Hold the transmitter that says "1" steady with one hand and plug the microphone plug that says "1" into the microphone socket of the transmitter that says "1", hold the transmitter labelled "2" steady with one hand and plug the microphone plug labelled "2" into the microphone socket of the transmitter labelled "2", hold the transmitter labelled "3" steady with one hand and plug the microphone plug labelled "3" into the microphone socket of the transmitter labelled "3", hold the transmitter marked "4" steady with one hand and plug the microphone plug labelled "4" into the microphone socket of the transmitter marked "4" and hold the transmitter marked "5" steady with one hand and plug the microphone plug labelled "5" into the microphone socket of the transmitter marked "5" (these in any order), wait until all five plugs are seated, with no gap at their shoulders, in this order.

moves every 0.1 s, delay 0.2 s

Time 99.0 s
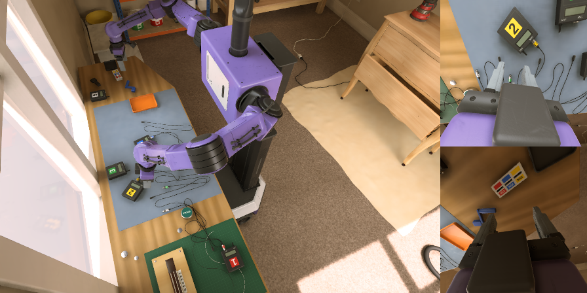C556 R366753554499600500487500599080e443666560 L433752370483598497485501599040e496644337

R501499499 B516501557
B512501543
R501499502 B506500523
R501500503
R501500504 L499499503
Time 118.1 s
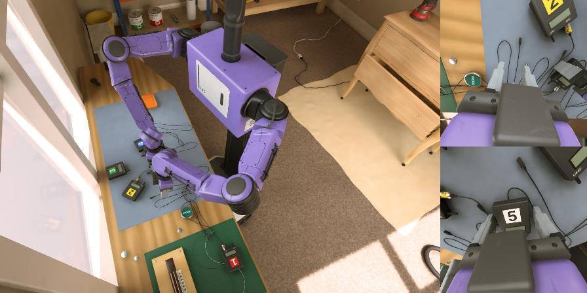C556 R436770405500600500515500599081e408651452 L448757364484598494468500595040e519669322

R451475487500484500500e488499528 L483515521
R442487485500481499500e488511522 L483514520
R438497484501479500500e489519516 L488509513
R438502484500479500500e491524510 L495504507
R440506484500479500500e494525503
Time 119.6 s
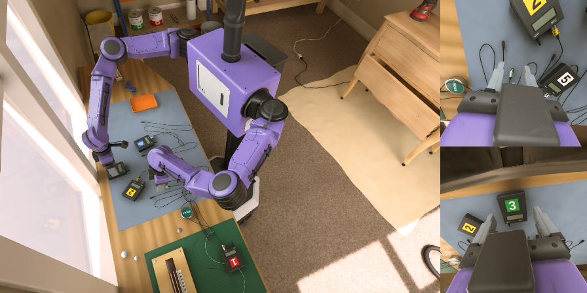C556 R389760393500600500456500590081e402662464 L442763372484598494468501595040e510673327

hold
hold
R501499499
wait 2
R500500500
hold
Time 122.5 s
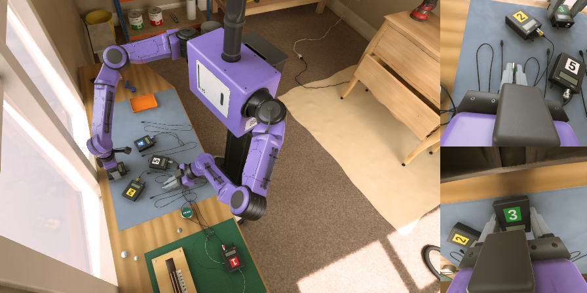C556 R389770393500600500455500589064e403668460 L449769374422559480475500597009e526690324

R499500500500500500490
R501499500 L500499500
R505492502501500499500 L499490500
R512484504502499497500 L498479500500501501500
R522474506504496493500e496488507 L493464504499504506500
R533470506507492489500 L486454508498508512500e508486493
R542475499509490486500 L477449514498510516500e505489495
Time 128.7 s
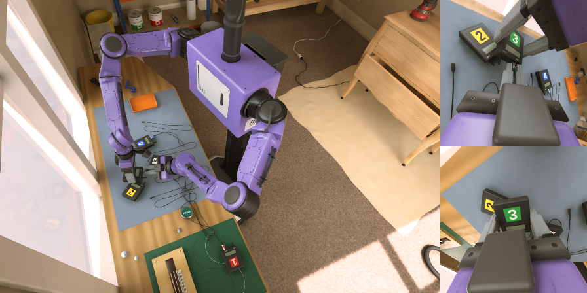C556 R413758382502599483485517597064e405654458 L427756387417553515487455588009e521684324

L491499498
hold
L499500499
L503500500
L505500500e506505499
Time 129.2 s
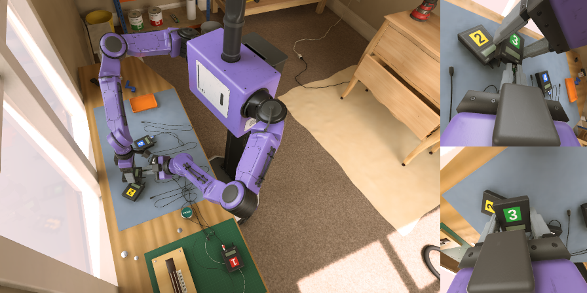C556 R413758382501599483485517597064e405654458 L425756387417554515487455588009e519684325

L505500501e506505499
hold
L502500501499500500515
L500500500499500500514
L501499500
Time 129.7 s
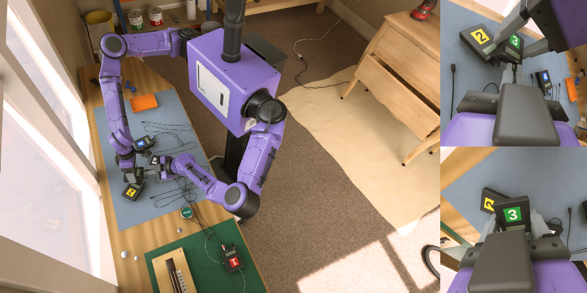C556 R414758382503599483486517597064e405654458 L427756387416553514487455588009e521685325

L505496499
L512492498
L519488497
L522487496
L516490498
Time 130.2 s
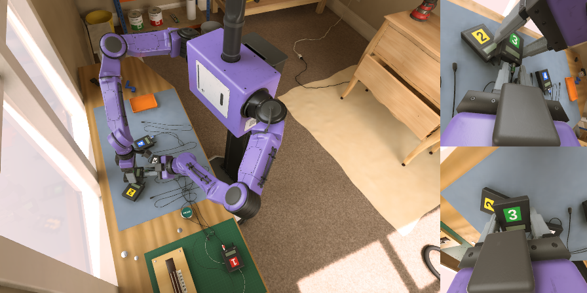C556 R414758382503599483486517597064e405654458 L429755386416553514487456589023e522684324

hold
hold
L500500500
hold
hold
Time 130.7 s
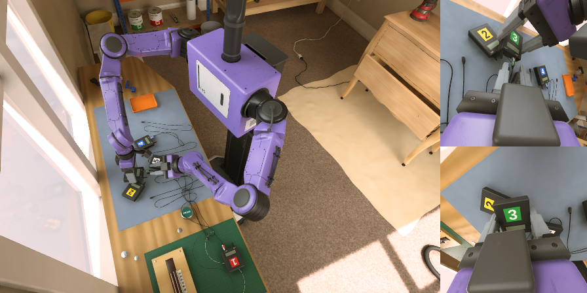C556 R414758382503599483486517597064e405654458 L435751385416553514487456589023e527681322

hold
hold
L503499499496500499500
R499497501500501500500 L506497498492500498500
R495487508502507500500 L507494495487499494500
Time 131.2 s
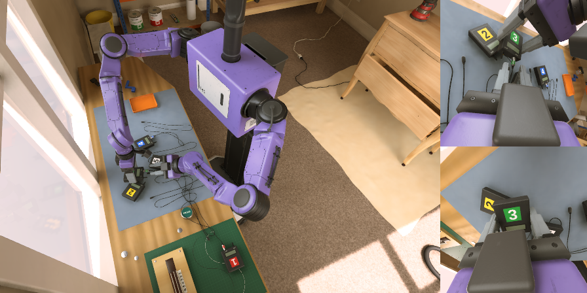C556 R414758382503599483486517597064e405654458 L435751385416553514487456589023e527681321

R489474516503513500500 L505492491486497489540e478472503
R481462526505518499500 L502490488489493482540e473461504
R476461533506520499500 L500489485495489476540e472458507
R471483538506520499500 L498488481499486473531
R471513539506520499500e494501519 L496489479500484472500
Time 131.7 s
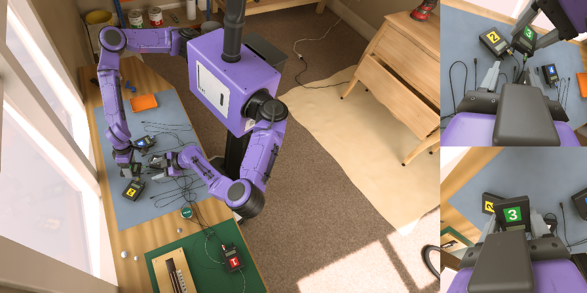C556 R411751386501599486498514599064e404648462 L437749382423563502480472594063e521672322

R474541535506520499500e493518507 L495493478501484473500
R479552528506520499500 L495497480501484472500
R487551518506519499500 L497500483501485472500
R494544510505518500500 L499499487501486474500
R499531504504513500500 L501499492501490482500
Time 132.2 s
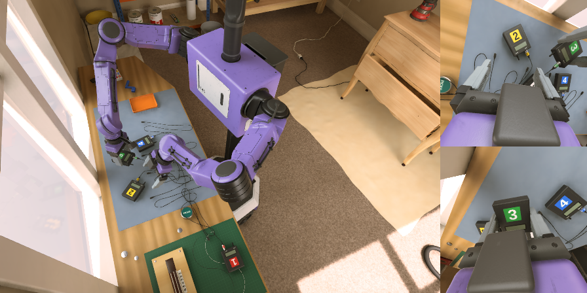C556 R399757402500600495529505596064e402648469 L435746374455588488451487586094e510656327

R501521501502507500517e501514490
R501510500
hold
hold
hold
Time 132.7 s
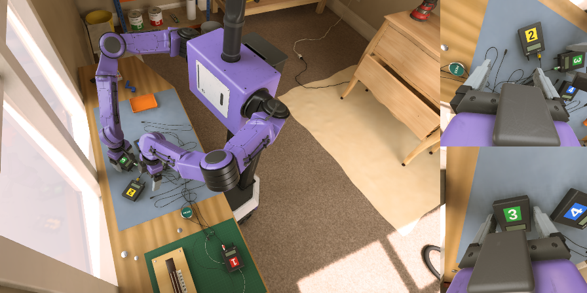C556 R398771404500600500545500589081e403656463 L435745370480597484438500579094e504653332

hold
R500482500500500501513
R501465502
R503450511e500464525
R506448524
R508452537500500499500
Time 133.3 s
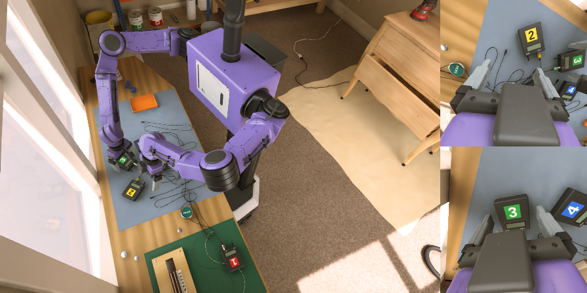C556 R398766404499600500545500589094e403652464 L435746370480597484438500579094e504653332

R509459544
R509470541e504477546
R507479532
R504489519
hold
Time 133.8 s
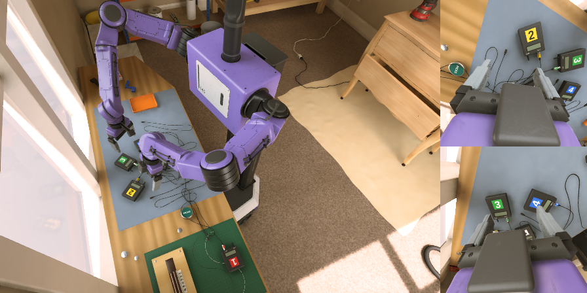C556 R401746419500600499545501589094e404636483 L435745370480597484438500579094e504653332

hold
hold
hold
hold
hold
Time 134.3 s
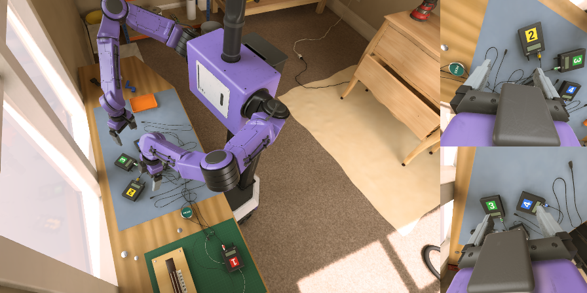C556 R402743423500600500545500589094e405635488 L435746370480597484438500579094e504653332

R500500501
hold
hold
hold
hold
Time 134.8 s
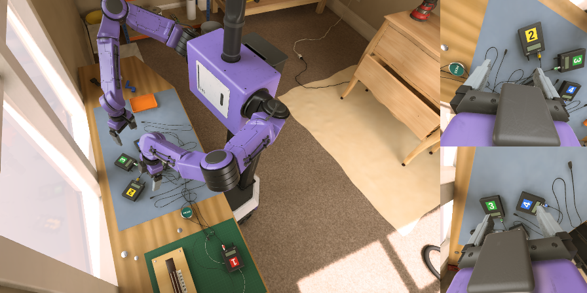C556 R402743424500600500545500589094e405635488 L435746370480597484438500579094e504653332

hold
hold
hold
hold
hold
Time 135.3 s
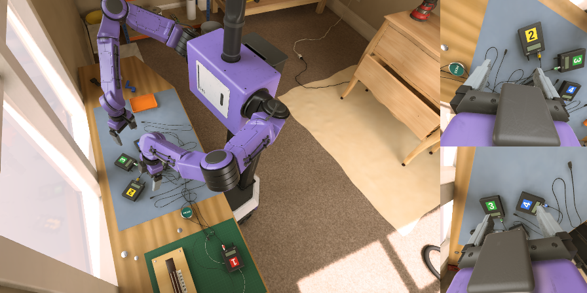C556 R402743424500600500545500589094e405635488 L435746370480597484438500579094e504653332

hold
hold
hold
hold
hold
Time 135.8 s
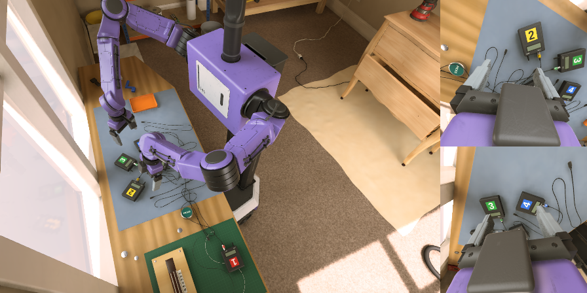C556 R402743424500600500545500589094e405635488 L435746370480597484438500579094e504653332

hold
hold
hold
hold
hold
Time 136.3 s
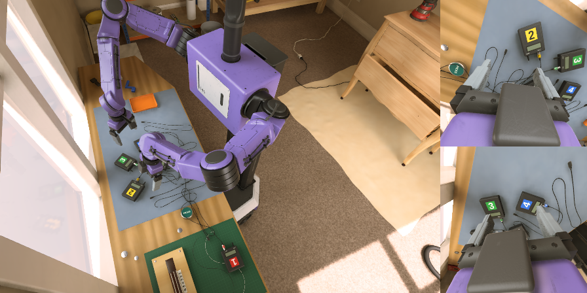C556 R402743424500600500545500589094e405635488 L435746370480597484438500579094e504653332

done
